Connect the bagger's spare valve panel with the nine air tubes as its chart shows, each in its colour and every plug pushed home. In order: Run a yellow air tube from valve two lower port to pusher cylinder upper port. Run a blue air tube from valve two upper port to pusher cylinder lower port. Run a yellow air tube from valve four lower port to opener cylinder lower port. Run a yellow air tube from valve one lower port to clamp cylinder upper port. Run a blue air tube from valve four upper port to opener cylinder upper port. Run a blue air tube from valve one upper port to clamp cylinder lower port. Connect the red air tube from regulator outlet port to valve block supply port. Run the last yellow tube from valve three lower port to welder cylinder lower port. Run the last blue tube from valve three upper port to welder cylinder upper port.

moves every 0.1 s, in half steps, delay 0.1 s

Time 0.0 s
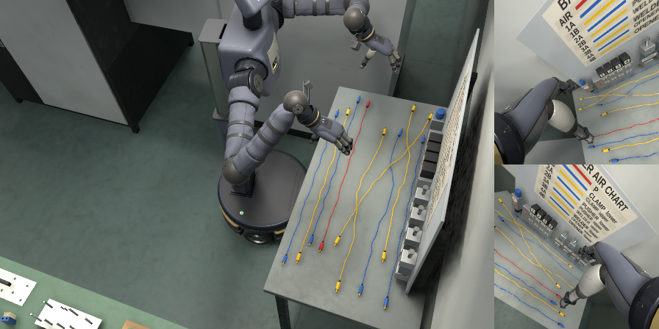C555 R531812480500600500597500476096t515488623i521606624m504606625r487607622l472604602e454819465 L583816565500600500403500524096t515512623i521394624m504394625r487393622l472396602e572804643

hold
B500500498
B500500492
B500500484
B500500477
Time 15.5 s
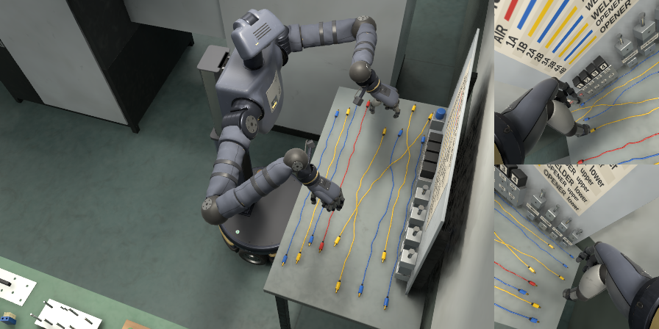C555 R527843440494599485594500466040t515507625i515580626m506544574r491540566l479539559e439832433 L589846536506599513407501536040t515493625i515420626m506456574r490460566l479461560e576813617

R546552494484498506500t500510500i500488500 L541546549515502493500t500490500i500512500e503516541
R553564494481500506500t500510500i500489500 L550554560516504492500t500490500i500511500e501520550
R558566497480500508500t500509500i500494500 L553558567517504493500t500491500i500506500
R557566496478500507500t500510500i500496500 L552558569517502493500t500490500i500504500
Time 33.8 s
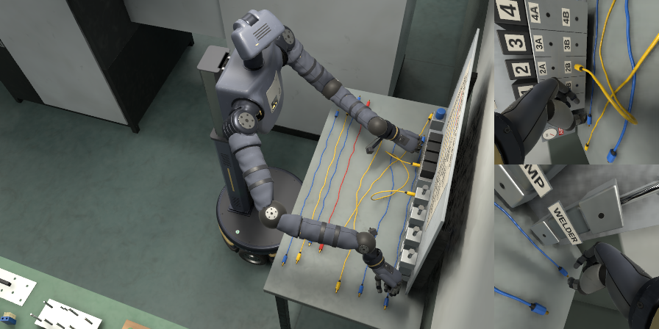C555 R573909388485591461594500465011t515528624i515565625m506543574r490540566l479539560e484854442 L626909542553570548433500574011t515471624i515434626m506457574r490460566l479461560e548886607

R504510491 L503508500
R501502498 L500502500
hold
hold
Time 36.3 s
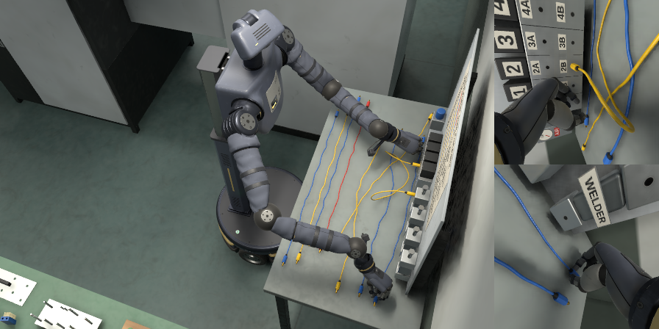C555 R564919390485591460593499463001t515536624i516559625m506543569r490540562l479540556e474858441 L627911542552570548432500574011t515471624i515434626m506457574r490460566l479461560e548886606

R487502505t501507498i501492497m500500497r500500497l500500498
Rt501505499i501495498m500500497l500500498
Rt500503499i500496499m500500497r500501498l500501498
Rt501505499i501494499m500501498
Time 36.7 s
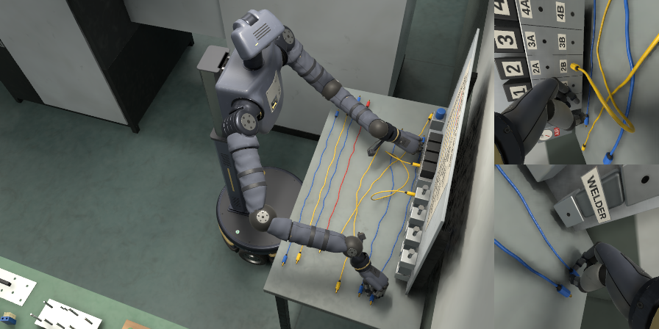C555 R563919391485591461593500463001t515535624i516560625m507544566r490540559l479540554e472858440 L627911542552570548432500574011t515471624i515434626m506457574r490460566l479461560e548886606

Ri501495499
R501500498t500502499i500498499m500500501l500499500
Rt500499500i500501500r500499501l500499501
Rt500498500i500503500
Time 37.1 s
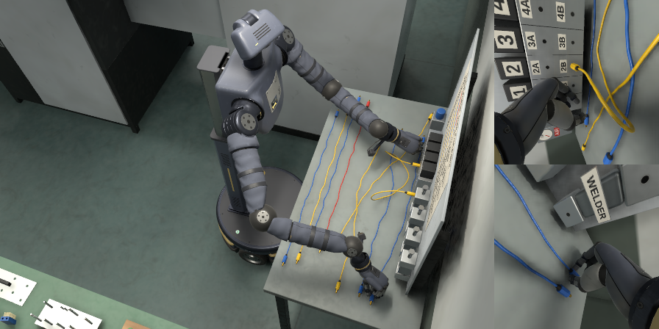C555 R563919391485591461593500463002t515534624i516560625m507544566r491540559l478540553e472858440 L627911542552570548432500574011t515471624i515434626m506457574r490460566l479461560e548886606

R500494500t500497500i500504500
R500474500497500500500t500497500
R500456500493500503500t500497500m500500502r500500502l500500501e495478489
R500464503485500507500t500497500i499502500m500499505l500500503
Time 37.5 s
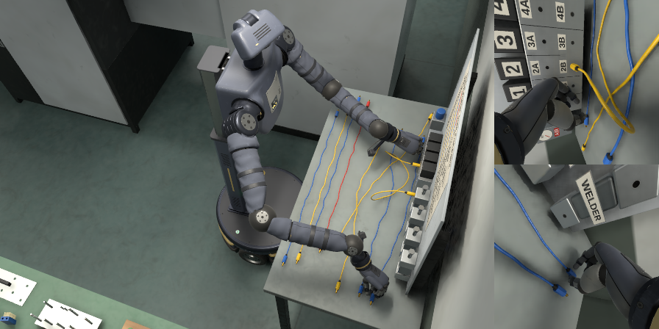C555 R563914391484590459593500463008t515531624i516563625m507544566r491540560l478540554e472856439 L627911542552570548432500574011t515471624i515434626m506457574r490460566l479461560e548886606

R501484506476500510500m500500505l501500504
R503496507475500511500m500500505r500500502l501500504
R502500504475500511500m500500502r500500502l500500502
R502500504479500509500m499500502r500500502l500500502
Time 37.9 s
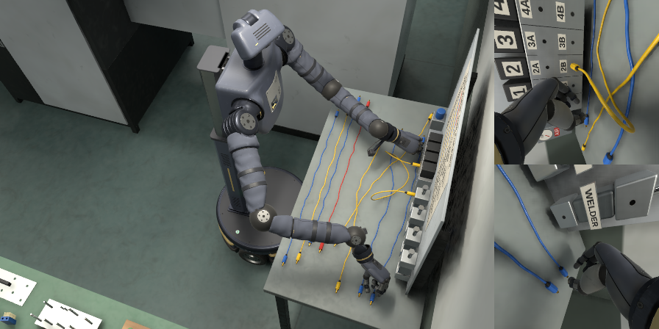C555 R563911391477579443593500463010t515529624i515565625m507543572r491540563l479539559e473856440 L627911542552570548432500574011t515471624i515434626m506457574r490460566l479461560e548886606

R500502503483500507500m499500502r500500502
R500500503487500505500
R500500503489500505500r499500502
hold
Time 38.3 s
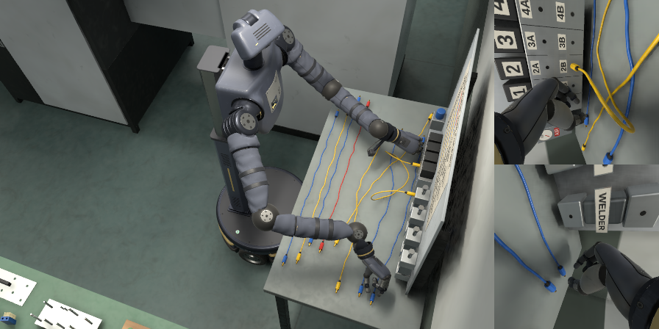C555 R563911391474571435593500463010t515529624i515565625m506543574r490540565l479539560e475858441 L627911542552570548432500574011t515471624i515434626m506457574r490460566l479461560e548886606

Rr500501501
hold
hold
R502516501
R503532500
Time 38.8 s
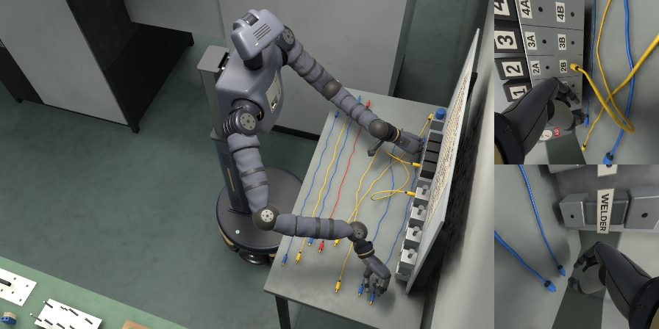C555 R563912391474571434593500463010t515529624i515565625m506543574r490540566l479539560e475859441 L627911542552570548432500574011t515471624i515434626m506457574r490460566l479461560e548886606

R503536500500502500500
R502528501
R500520500
R498514499
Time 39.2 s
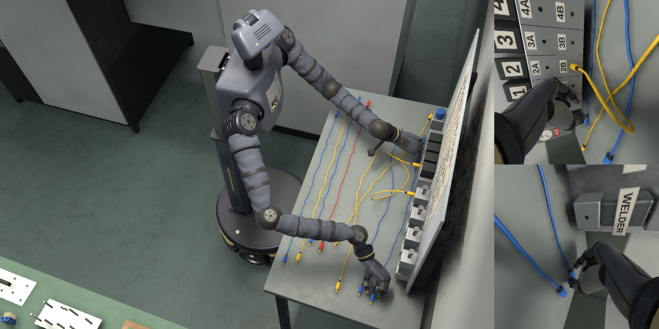C555 R563918391473571435593500462010t515529624i515565625m506543574r490540566l479539560e477861443 L627911542552570548432500574011t515471624i515434626m506457574r490460566l479461560e548886606

R500508500500502500500
hold
R502502501500500500500
Rt501499501
R499502502t501503500i500497500
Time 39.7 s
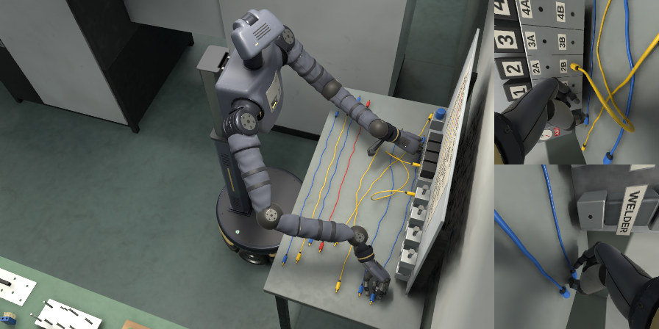C555 R563919391473571435592500462010t514529624i515565625m506543574r490540566l479539560e478862444 L627911542552570548432500574011t515471624i515434626m506457574r490460566l479461560e548886606

Rt501504500i501496500
Rt501505500
Rt501504500i501495500
Rt500504500i500495500
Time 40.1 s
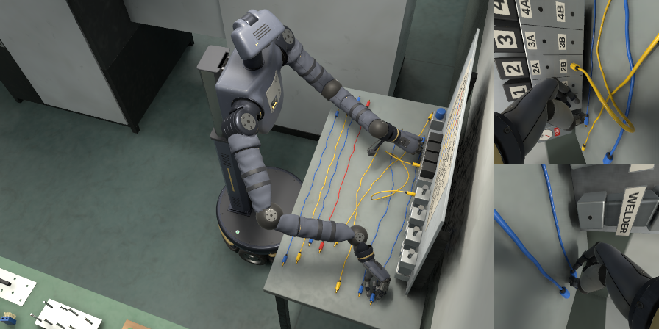C555 R563919391473571434592500462005t515533624i515563626m506543574r490540566l479539560e478862444 L627911542552570548432500574011t515471624i515434626m506457574r490460566l479461560e548886606

Rt500504500i500494500
R498504499t500504500i501493500
Rt501502500i501496499
Rt501507498i502491497m500500499r500500499l500500499
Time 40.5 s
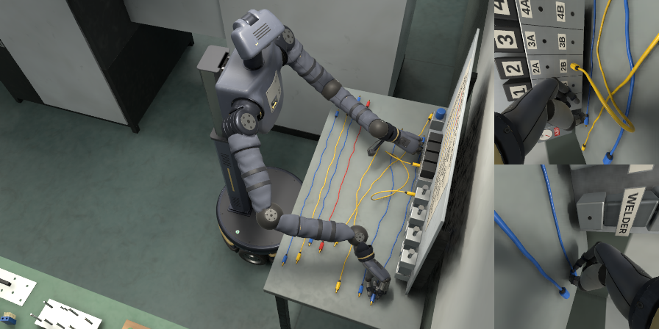C555 R564919391473571434592499462002t515535625i515561627m506543574r490540566l479539560e478862444 L627911542552570548432500574011t515471624i515434626m506457574r490460566l479461560e548886606

Rt502512495i503486494m500500497r500500497l500500497
Rt502514494i503485494l501500497
Rt501515495i502484494m500500497r500500497
Rm500500497r500500497l501501498
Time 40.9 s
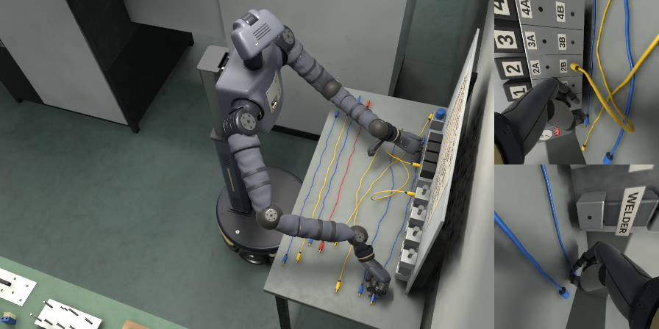C555 R564919391473571434592499462000t515536624i516559625m506543571r491540563l479539557e478862444 L627911542552570548432500574011t515471624i515434626m506457574r490460566l479461560e548886606

Rt501514496m500500497l500500498
Rm500500497r499500497l500500498
R498500499m500500497r499500497l500500498
R498498499
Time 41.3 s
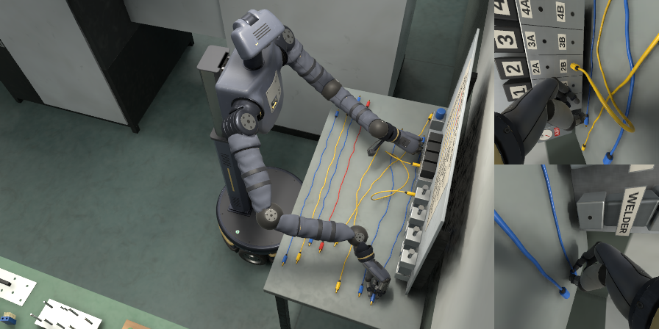C555 R563919391473571435592500462000t515536624i516559625m506544568r490540559l479540554e478862444 L627911542552570548432500574011t515471624i515434626m506457574r490460566l479461560e548886606

Rm500500497r500501498l500501498
Rt502510497i502489497m500500497r500501498l500501498
Rt501507498i501493498
Rm500501499r500502499
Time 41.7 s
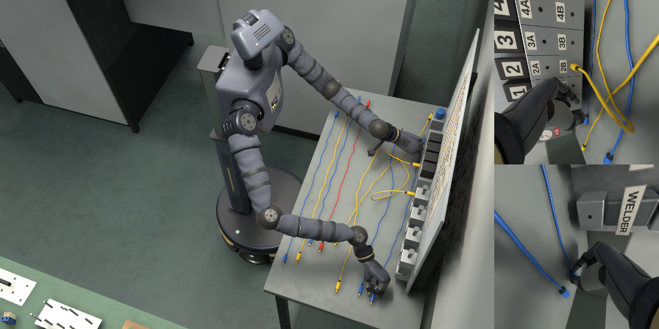C555 R563919391473571435592500462001t515536624i516559626m506544564r490541557l478541552e478862444 L627911542552570548432500574011t515471624i515434626m506457574r490460566l479461560e548886606

R500498500r500502500
Rr500501501
hold
R500498503
hold
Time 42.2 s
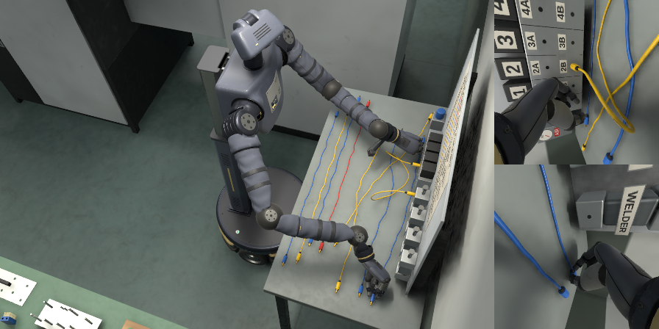C555 R563919391473571435592500462002t515535624i516559626m506545564r490542558l478541552e478862444 L627911542552570548432500574011t515471624i515434626m506457574r490460566l479461560e548886606

hold
hold
R495476504
R486452510
R469440520500506500500
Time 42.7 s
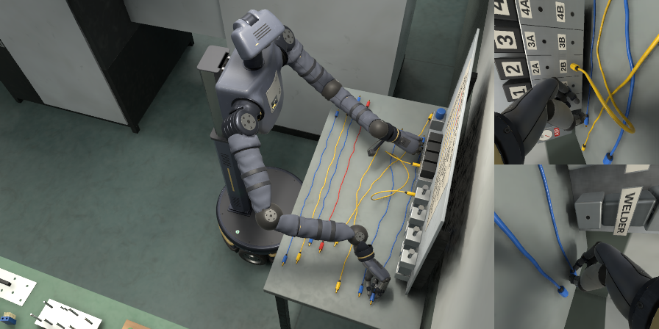C555 R563915392473571435592500462002t515535624i516559626m506545564r490542558l478541552e475860442 L627911542552570548432500574011t515471624i515434626m506457574r490460566l479461560e548886606

R456438527500510500500i501492498m500500501l500500501
R448440532500512500500t501510497i502490497e456468479
R444442534500512500500t501511497i502489497m500500499r500500499l500501500
R442446537502512501500t501512496i502487496r500501498l500501499
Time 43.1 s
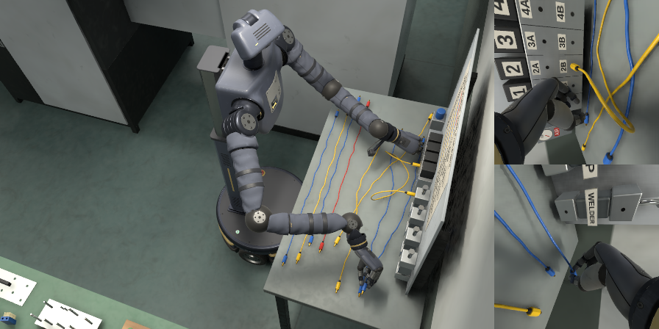C555 R552902398469571436590499456001t515536624i516559626m506545565r490542558l478541553e465853437 L627911542552570548432500574011t515471624i515434626m506457574r490460566l479461560e548886606

R439450540500514503500t501514495i502486495
R437456544500514503500t501515495i502485495m500500499
R435462547502512501500
R434466548500510500500l501500499
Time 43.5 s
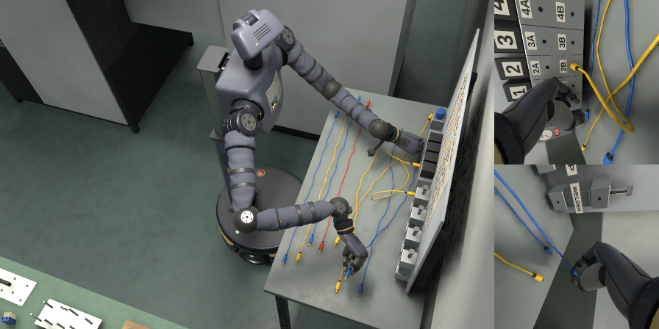C555 R539891407463571440585500448001t515536624i516559626m506545563r490543556l478542551e455847435 L627911542552570548432500574011t515471624i515434626m506457574r490460566l479461560e548886606

R432470550500510500500
R432472550502510501500
R432476550500510503500
R434478544500510503500
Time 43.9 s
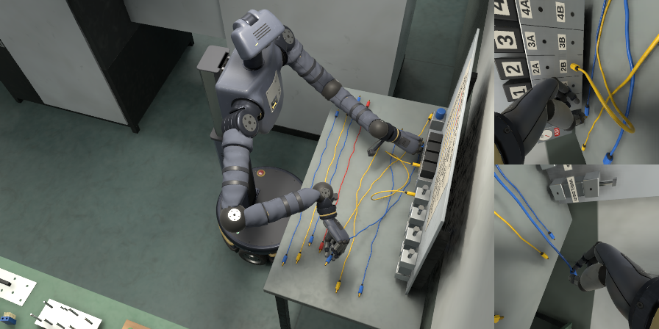C555 R524885418460571442582499442001t515536624i516559626m506545563r490543556l478542551e446841434 L627911542552570548432500574011t515471624i515434626m506457574r490460566l479461560e548886606

R437480534502508501500
R442482515502506501500
R450486498
R462490488500502500500t501513496i502487496
